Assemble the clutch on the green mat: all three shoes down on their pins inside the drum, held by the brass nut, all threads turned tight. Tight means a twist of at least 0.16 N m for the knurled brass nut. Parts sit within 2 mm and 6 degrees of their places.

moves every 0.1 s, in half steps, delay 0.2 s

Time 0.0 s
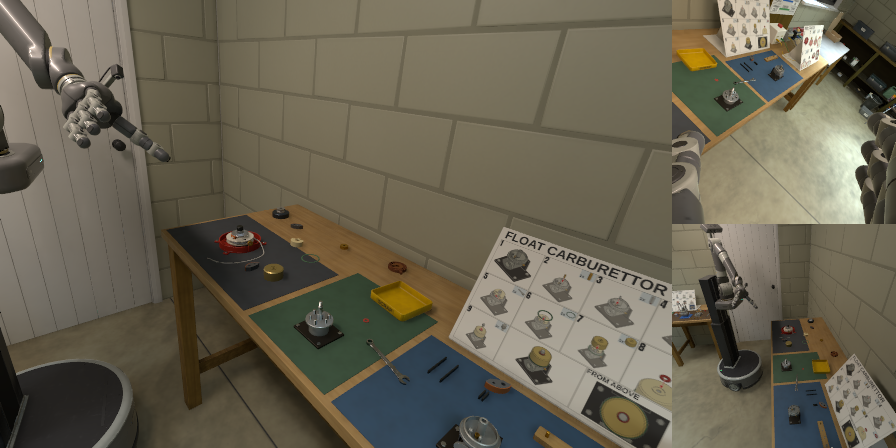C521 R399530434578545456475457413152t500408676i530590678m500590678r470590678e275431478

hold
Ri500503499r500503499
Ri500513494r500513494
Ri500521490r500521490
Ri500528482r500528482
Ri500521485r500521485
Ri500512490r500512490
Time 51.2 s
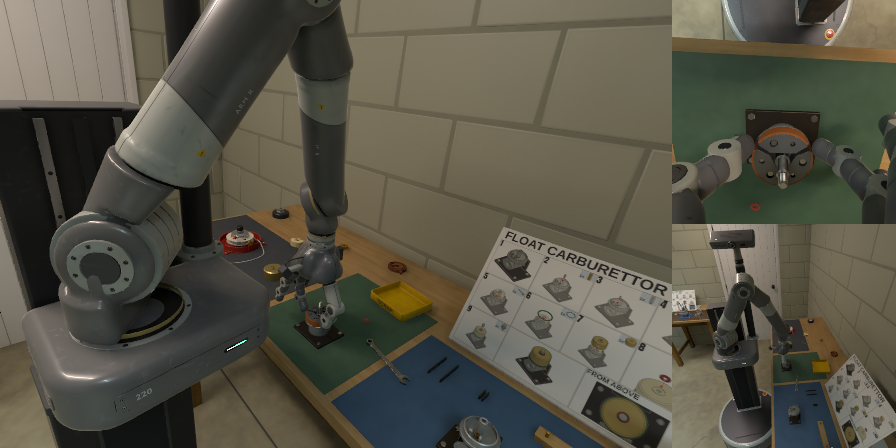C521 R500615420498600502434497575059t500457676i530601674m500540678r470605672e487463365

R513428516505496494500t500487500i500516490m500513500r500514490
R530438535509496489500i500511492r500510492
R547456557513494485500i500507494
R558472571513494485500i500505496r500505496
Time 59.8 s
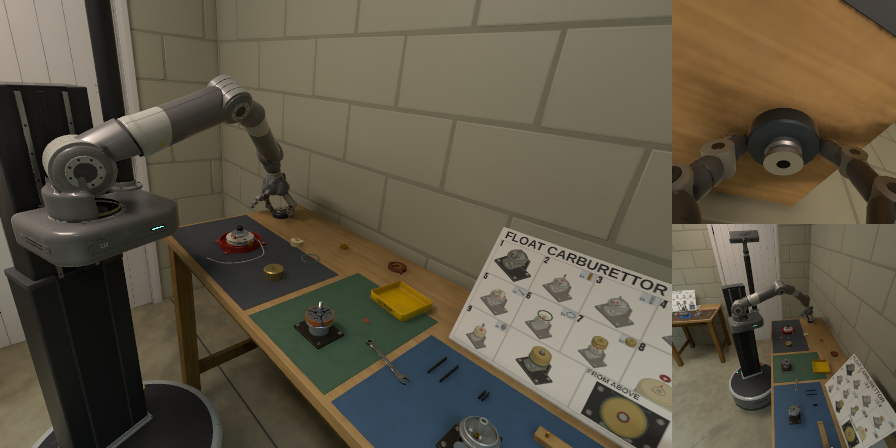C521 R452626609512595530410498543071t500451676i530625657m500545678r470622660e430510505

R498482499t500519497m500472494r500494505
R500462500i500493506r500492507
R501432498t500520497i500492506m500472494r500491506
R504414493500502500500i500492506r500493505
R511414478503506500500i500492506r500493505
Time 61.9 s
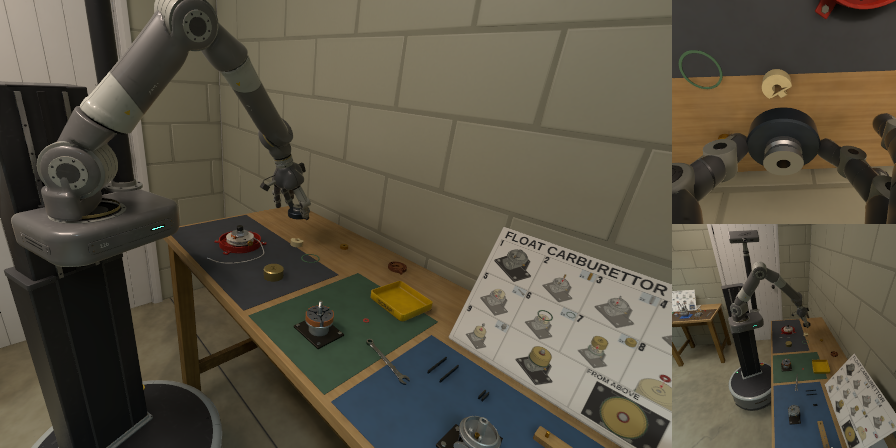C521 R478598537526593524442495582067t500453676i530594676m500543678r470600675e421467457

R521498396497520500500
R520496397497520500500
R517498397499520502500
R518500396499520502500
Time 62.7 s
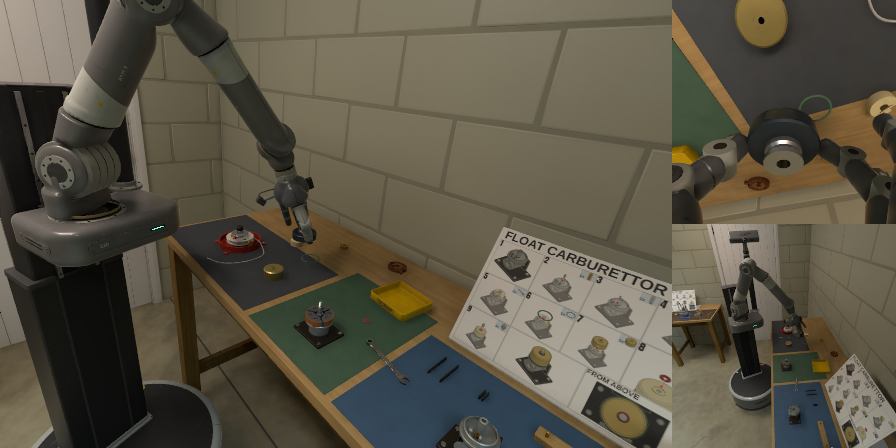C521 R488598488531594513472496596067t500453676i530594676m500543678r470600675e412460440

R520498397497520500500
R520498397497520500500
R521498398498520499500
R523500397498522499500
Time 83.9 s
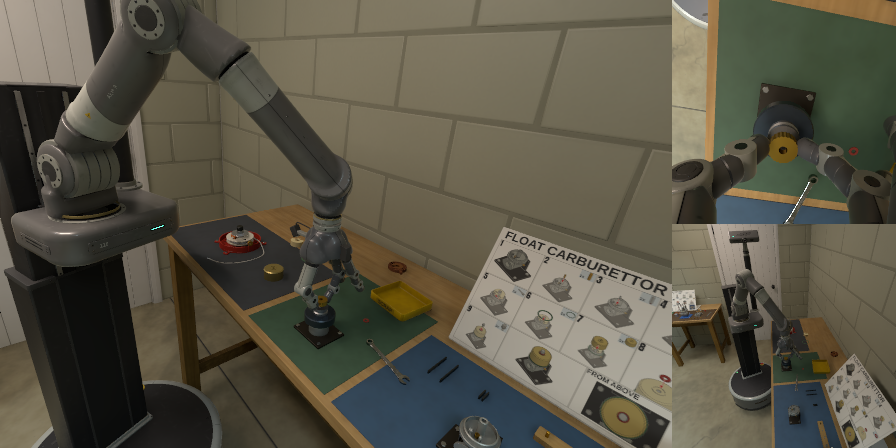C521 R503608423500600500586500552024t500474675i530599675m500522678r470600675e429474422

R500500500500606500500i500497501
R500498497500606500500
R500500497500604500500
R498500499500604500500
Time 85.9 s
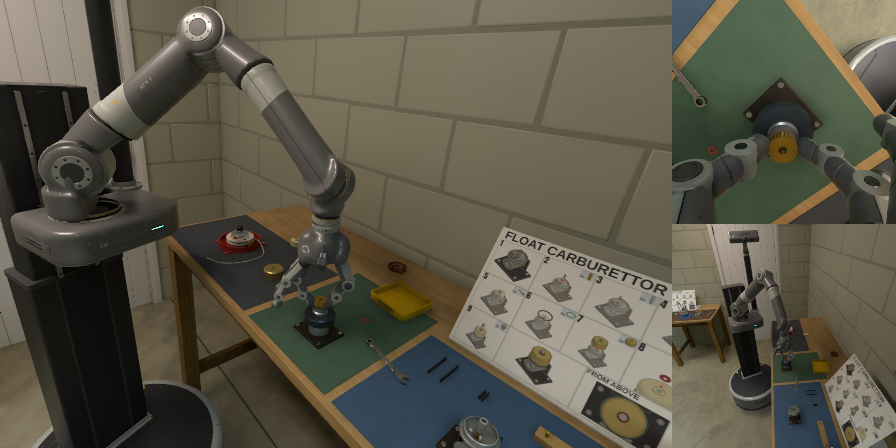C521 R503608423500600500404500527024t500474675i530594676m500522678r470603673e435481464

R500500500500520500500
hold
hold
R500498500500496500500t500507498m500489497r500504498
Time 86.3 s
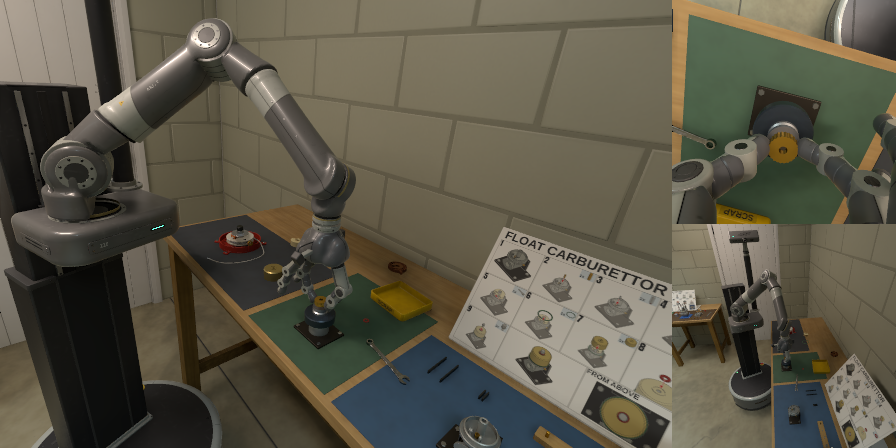C521 R503608423500600501421500561024t500474675i530594676m500522678r470603673e435483468

R500498500500492500500t500502499m500496499r500501499e500506510
R500500500500482500500t500499500m500501500r500501500e501508514
R500500500498468499500t500498500m500502500r500499501
R500500500500440500500t500497500m500503500
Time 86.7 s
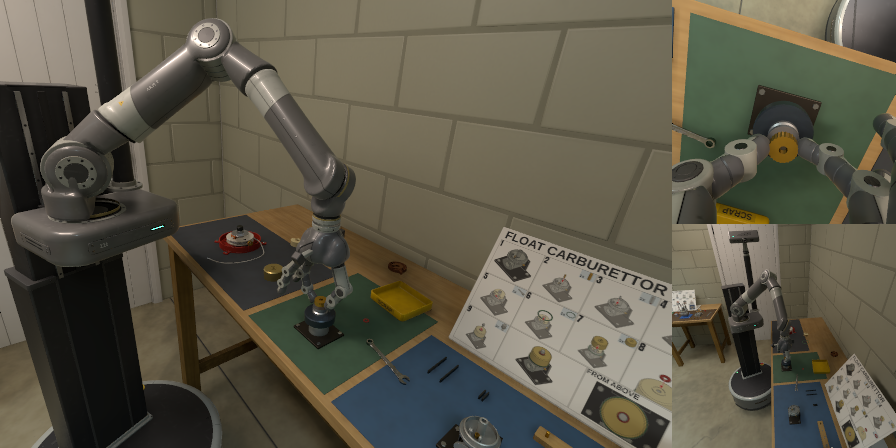C521 R503608423500600500416500554026t500473676i530594676m500523678r470604673e435484469

R498500499500410500500t500497500m500503500
R500500500500398500500t500497500i500504498m500504500r500502499
R500498500500396500500t500499500i500514493r500511493
R500498500500396500500t500499500i500520489
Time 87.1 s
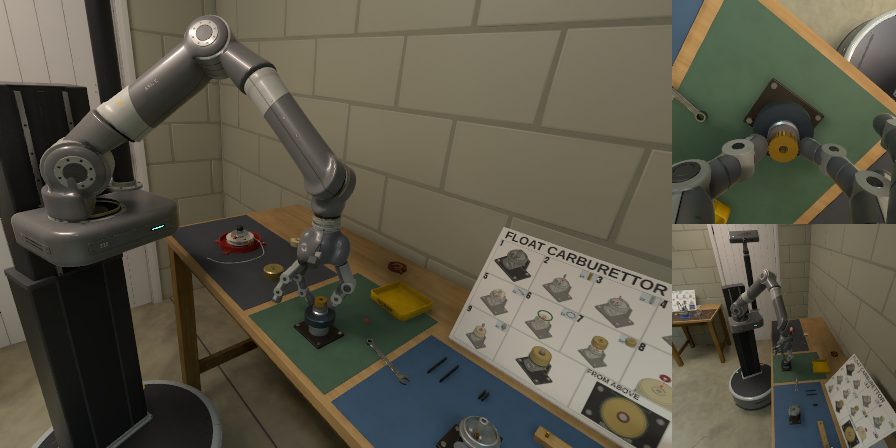C521 R503608423500600500400500507032t500471676i530594676m500526678r470604673e434480462

R500500497500396500500i500517490r500514489
R500500497500396500500i500515489r500510492
R500498500500396500500i500512491r500507494
R500500500501396498500i500509493r500506495
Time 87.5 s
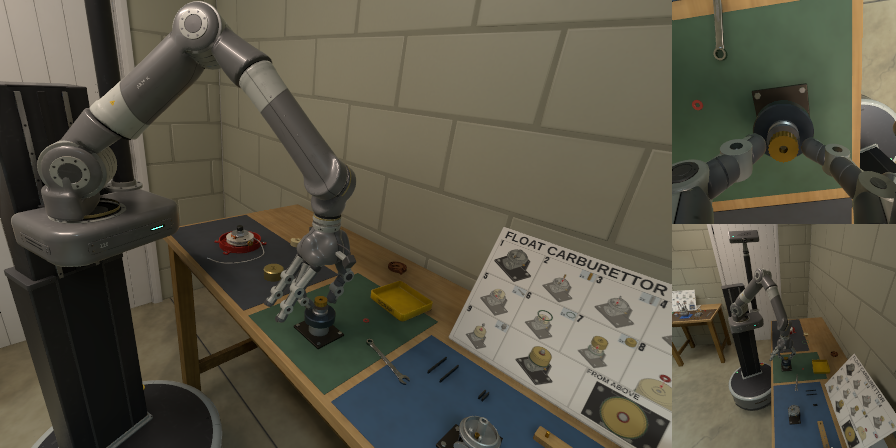C521 R503608423500600500433500426035t500470676i530615665m500528678r470615665e433476453

R500500500501396498500i500505496
R500500497500396500500
R500498500500398500500i500501499r500505496
R502498501500398500500r500505496
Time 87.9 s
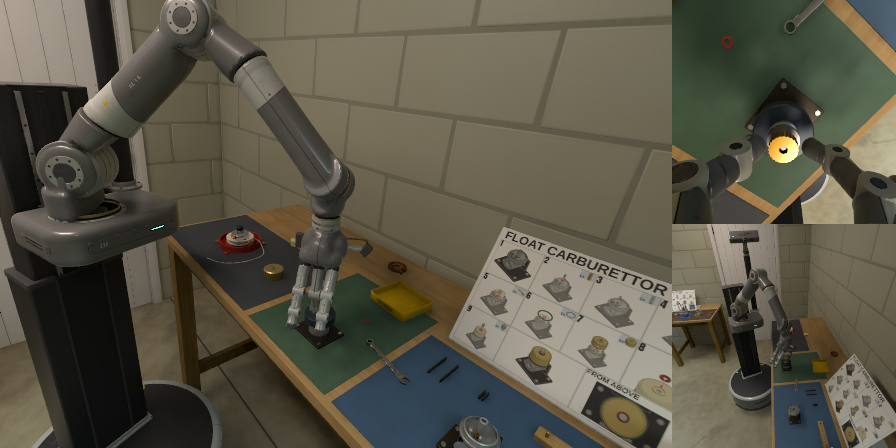C521 R503608423500600500508500400035t500469676i530624658m500528678r470617664e431474444

R500500500500396500500r500505496
R500500500502396501500r500505495
R500500500502396501500
R500500500500396500500r500504496
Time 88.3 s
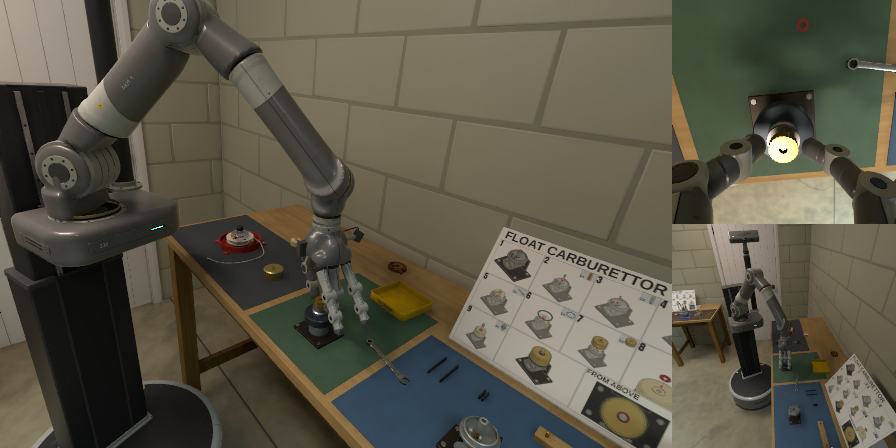C521 R503608423501600500570500429035t500469676i530624657m500528678r470621660e430473436

R500500500500396500500
R500500500500396500500r500505496
R500500500500396500500r500505496
R500500500500396500500
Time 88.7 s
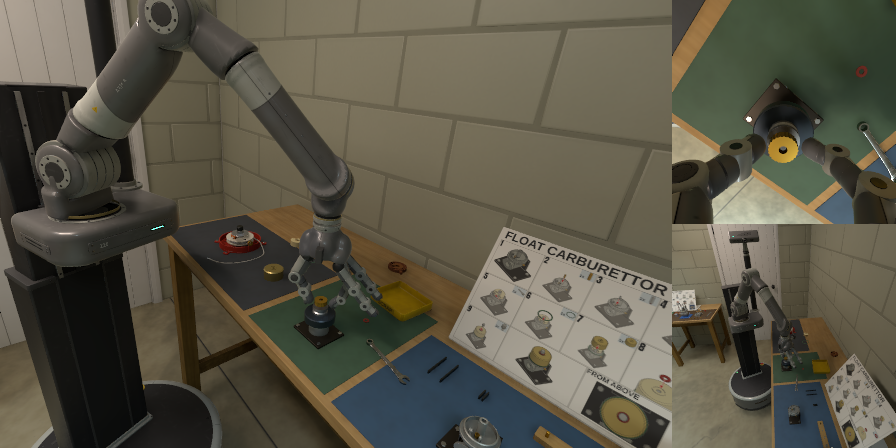C521 R503608423500600500600500501035t500469676i530624657m500528678r470621660e430473428

R499500502500398500500r500501499
R497500500500398500500r500501499
R498500499500396500500
R500500500500396500500
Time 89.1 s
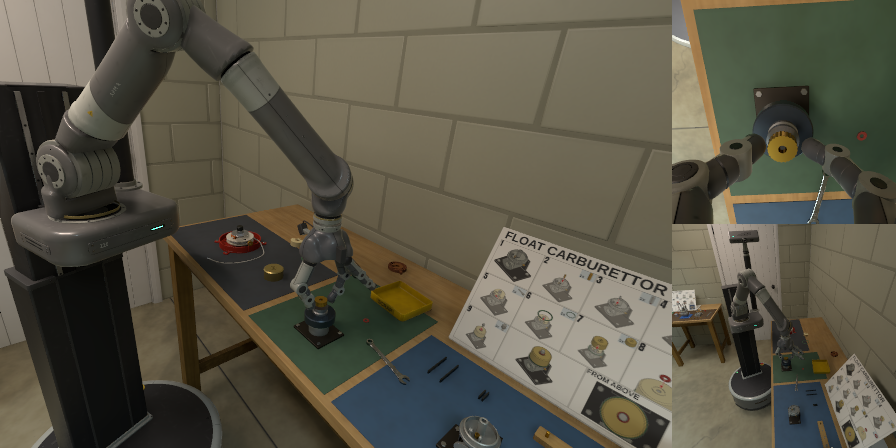C521 R503608423500600500561500579035t500469676i530624657m500528678r470623658e429474420

R500500500500398500500
R500500500500396500500
R498500499500396500500t500504500m500495500
R498500499500398500500t500505500
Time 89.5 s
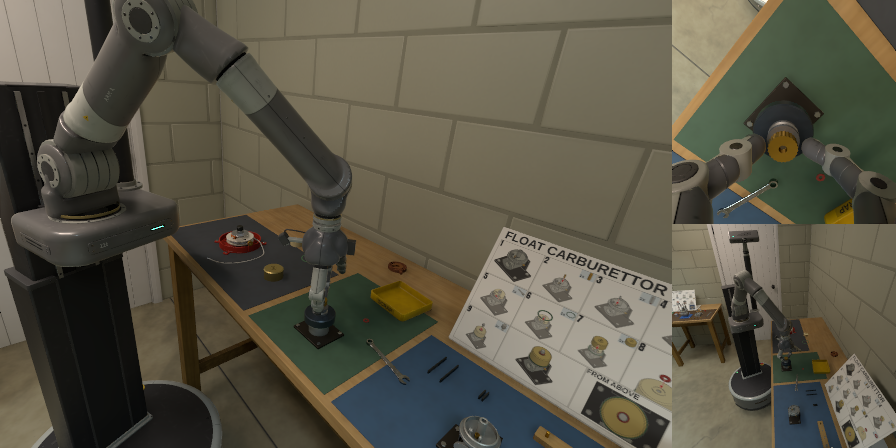C521 R503608423500600500495500600035t500469676i530624657m500528678r470623658e428476413

R500500500500398500500m500495500
R500500500500396500500t500505500m500494500
R498500499500404500500t500499500m500498500
R500500500500444500500t500503499i500499501m500494498r500500499
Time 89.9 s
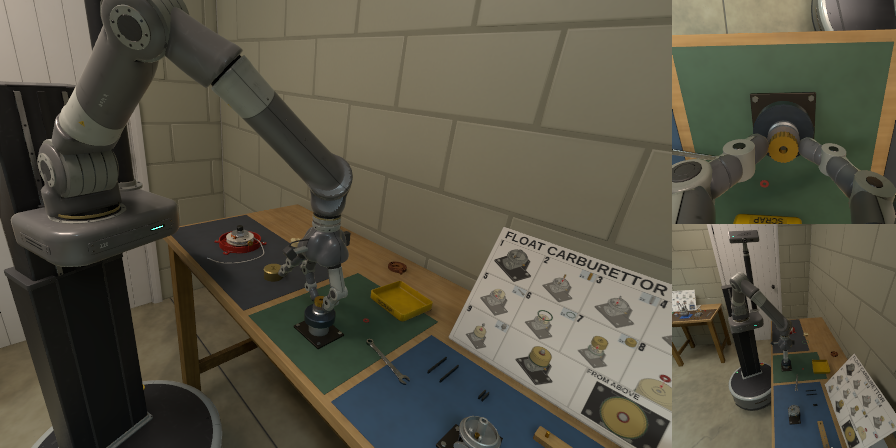C521 R503608423500600500418500558027t500473676i530624657m500524679r470623658e427478406

R499500502500494500500t500506498i500493506m500489496r500497502
R500500500500548500500t500510497m500485494r500493506
R500500500500588500500i500492506r500493506
R502500501500604500500t500510497i500492506m500485495r500494505
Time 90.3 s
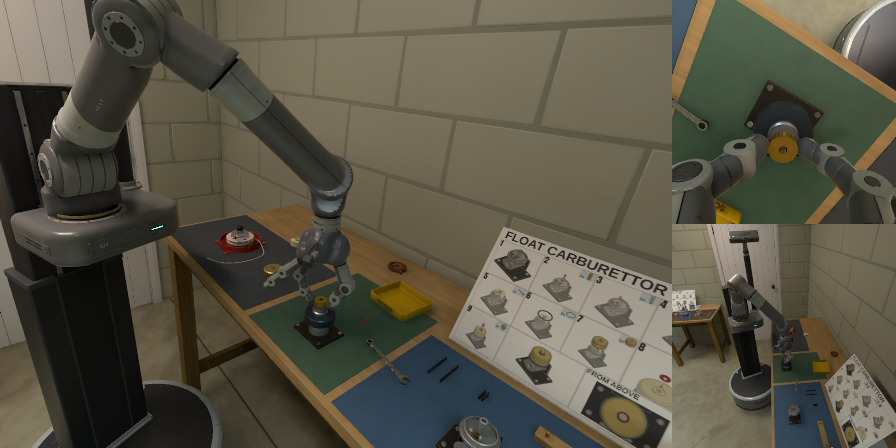C521 R503608423500600500414500550025t500474676i530620661m500522678r470617664e427478405

R502498501500606500500i500492506m500486495r500494504
R500498500500606500500i500492505
R500500500500606500500i500492505r500497502
R500500500500606500500i500492505
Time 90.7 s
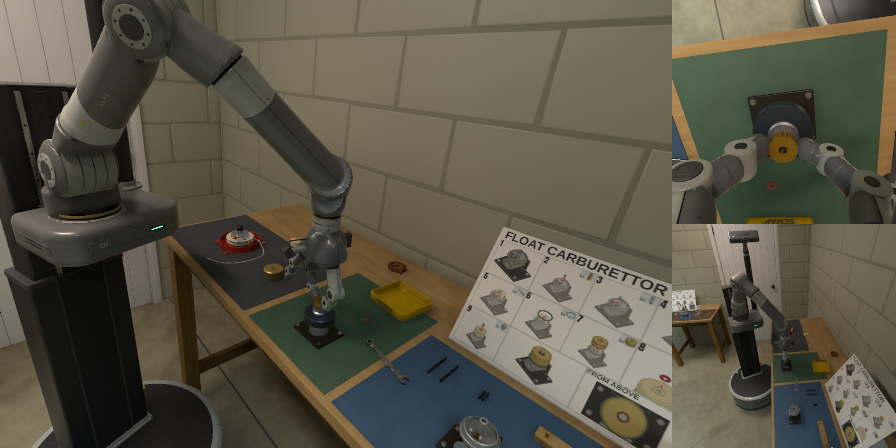C521 R503608423500600500467500594024t500474676i530612667m500522678r470609670e428476412

R500498500500606500500i500492505
R501500498500606500500i500492505
R501500498500606500500
R500498500500606500500
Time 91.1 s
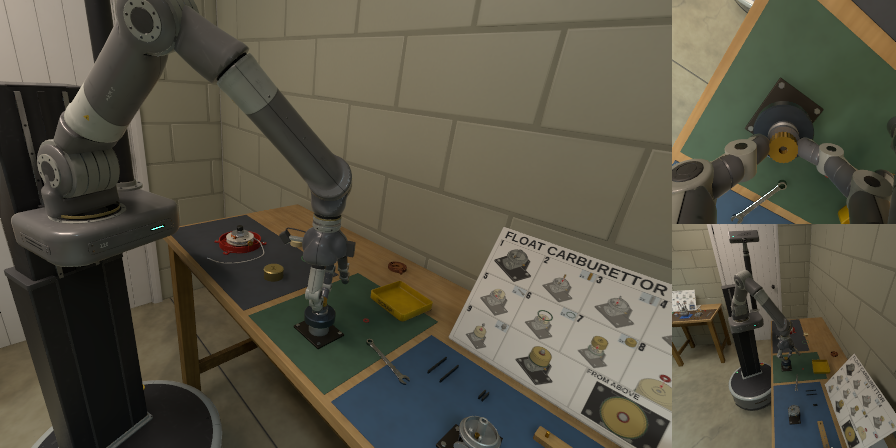C521 R503608423500600500555500584024t500474676i530601674m500522678r470605672e429474419

R501500498500606500500
R501500498500606500500
R500498500500606500500
R500500500500606500500
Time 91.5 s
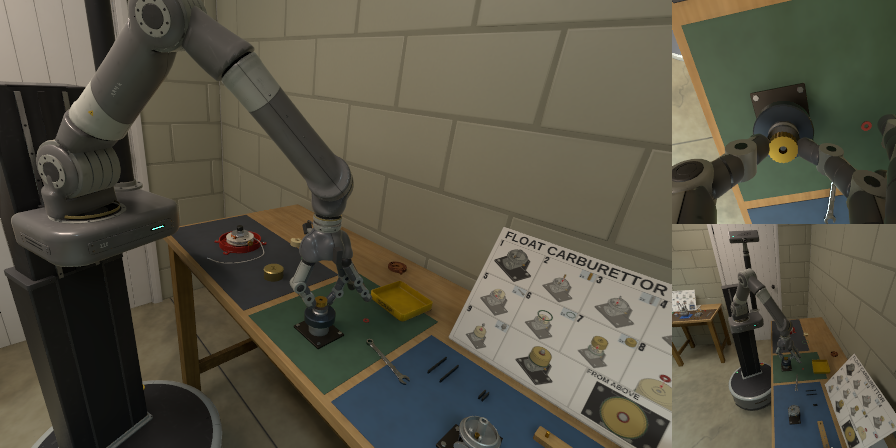C521 R503608423500600500596500527024t500474676i530598675m500522678r470605672e430473427

R498500499500606500500
R498500499500606500500
R498500499500604500500
R498500499500604500500
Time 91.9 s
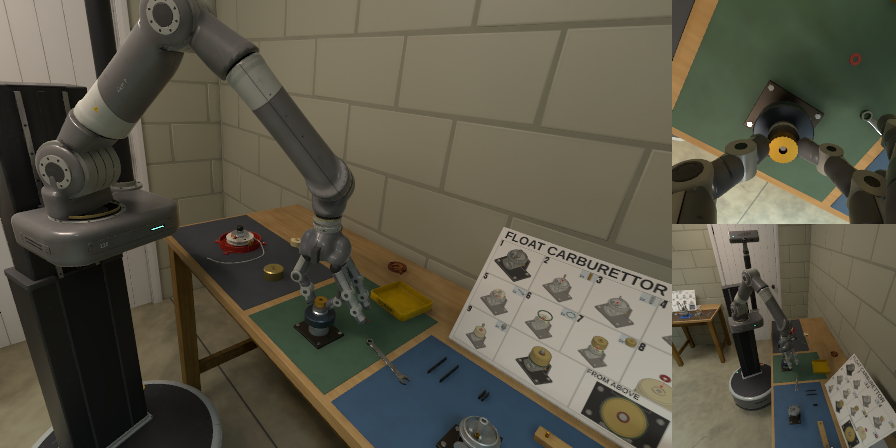C521 R503608423500600500580500439024t500474676i530598675m500522678r470605672e431473434

R498500499500606500500
R498500499500606500500
R498500499500606500500
R500500500499606502500
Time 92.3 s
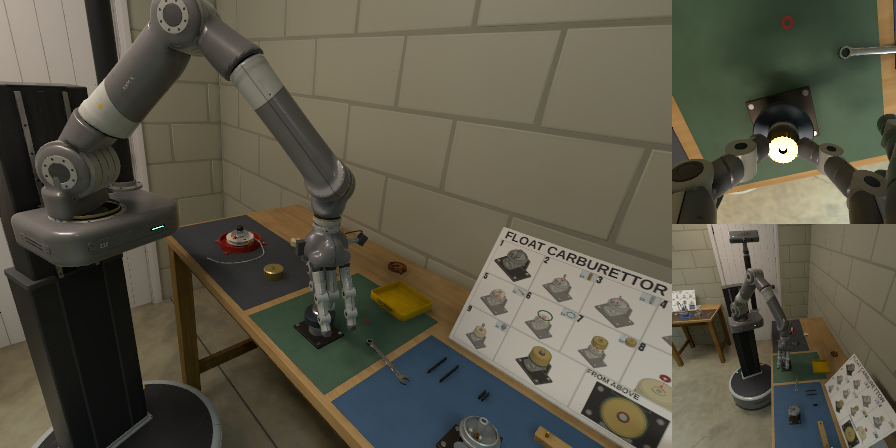C521 R503608423500600501511500401024t500474676i530598675m500522678r470605672e432474442

R499500502499606502500
R499500502500604500500e505510548
R497500500500606500500
R499500502500606500500
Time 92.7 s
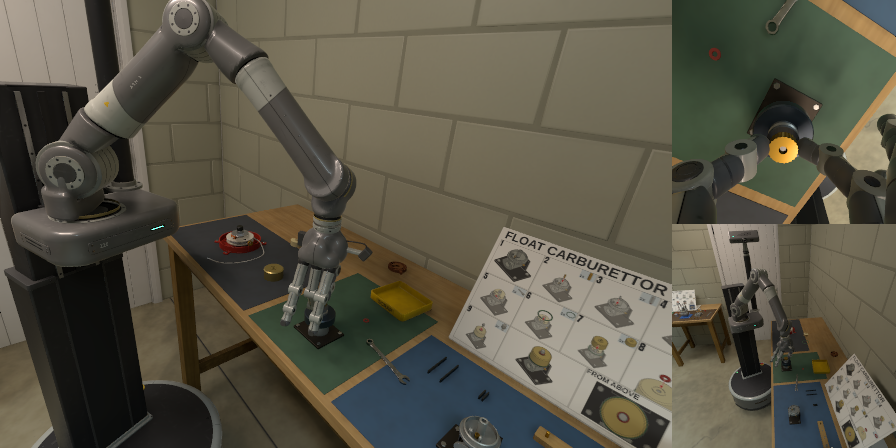C521 R503608423500600500435500424024t500474676i530598675m500522678r470605672e433476451

R499500502500606500500
R500500500499604502500
R500500500499606502500
R499500502500606500500
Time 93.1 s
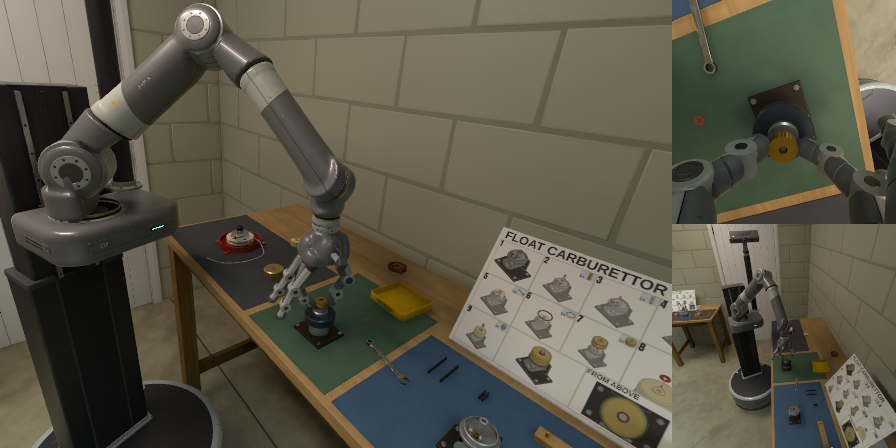C521 R503608423500600501401500486024t500474676i530598675m500522678r470605672e434480461

R500500500500598500500
R500500500500560500500
hold
hold
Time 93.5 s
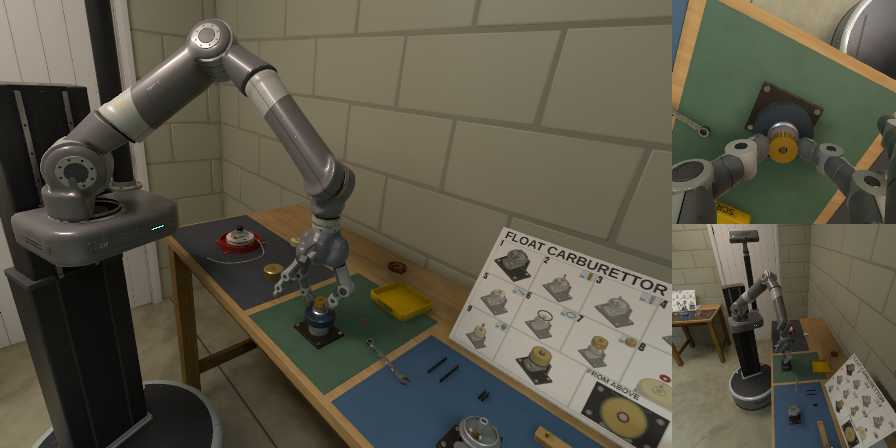C521 R503608423500600500419500559024t500474676i530598675m500522678r470605672e436484470

hold
R500500500499498502500t500505499m500493498r500501499
R500500500499494502500t500499500m500499500r500501500
R500500500500484500500t500498500m500501500
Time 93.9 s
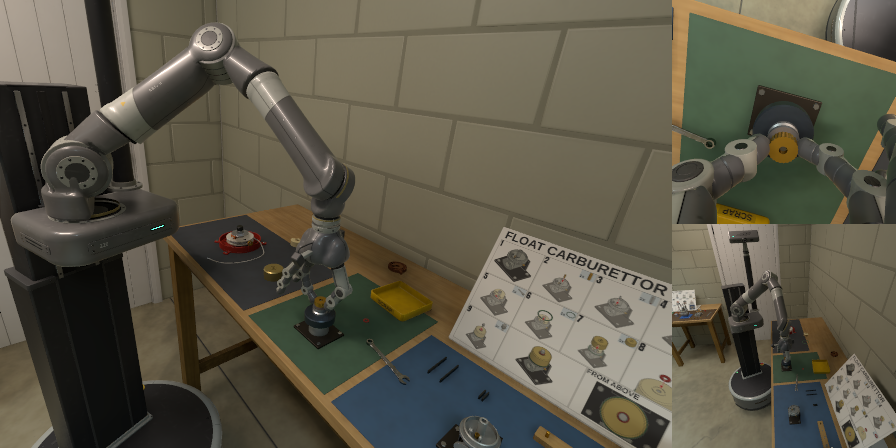C521 R503608423500600500419500559024t500474676i530598675m500522678r470605672e436485470

R500500500500468500500t500497500m500502500r500502499
R500500500500438500500t500496500m500504500
R500500500500408500500r500499501
R498498499501396498500t500499500i500507496m500504500r500505497
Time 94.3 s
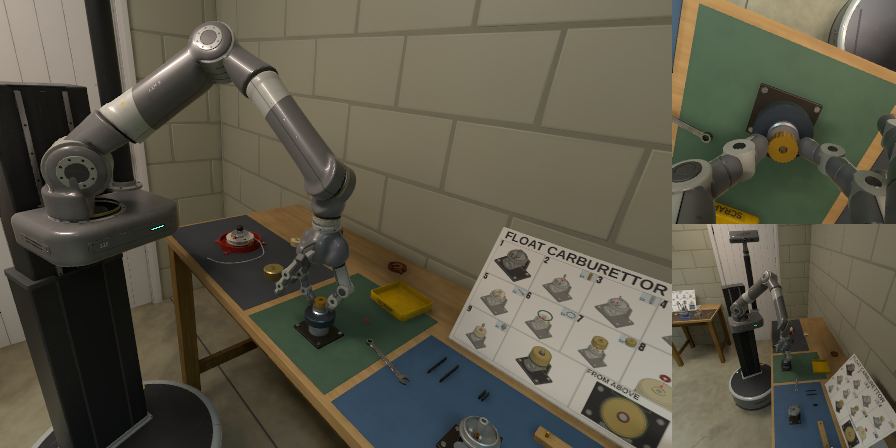C521 R503609423500600500409500542029t500472676i530598675m500524678r470606672e435483467

R498498499501394498500i500515491r500510493
R498500499500394500500t500499500i500516490r500512491
R501500498500394500500t500499500i500514490r500508494
R501498498500394500500i500511491r500510491
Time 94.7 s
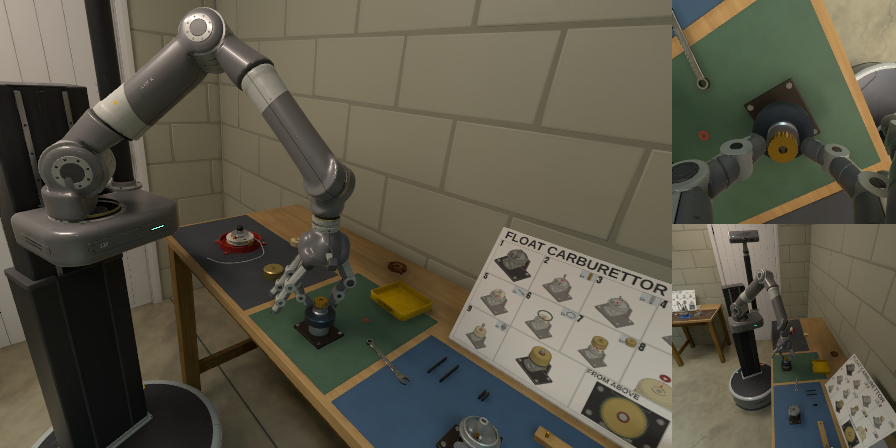C521 R503609423500600500410500455035t500470676i530610669m500528678r470613667e433477457

R501498498500394500500i500510492r500510492
R500500500500394500500i500508494
R500500500500394500500
R500500500500394500500r500505496
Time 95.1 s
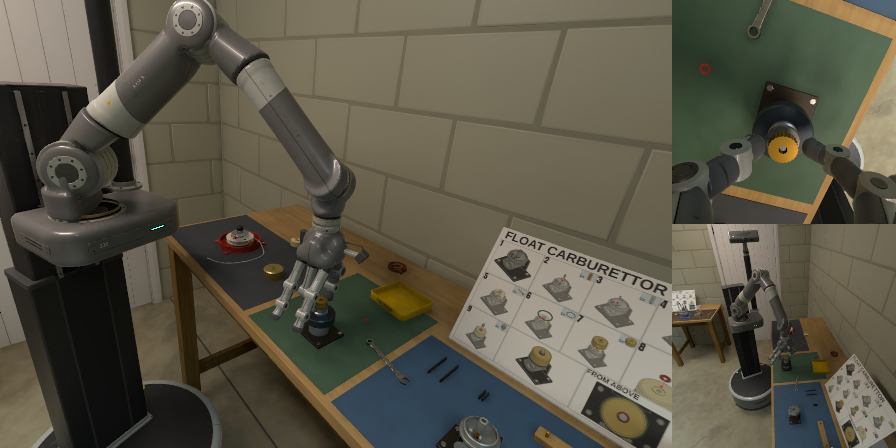C521 R503608423500600500462500408036t500469676i530622659m500529678r470618663e432475448

R500500500502396501500i500501499r500504497
R500498500502396501500
R501498498500394500500r500501499
R500500500500394500500
